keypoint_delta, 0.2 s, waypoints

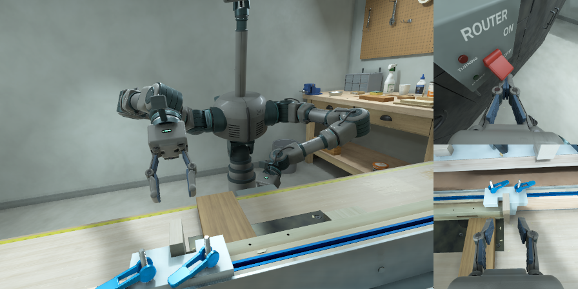R -89 183 337, 16 61 -77, -98 0 -20, 48. L 93 444 648, -56 51 -66, -76 0 65, 0. Base. Camera 1204, -3 30 95, 100 8 0

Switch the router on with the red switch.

R500499500 L500480499496499502503499496 B500500500
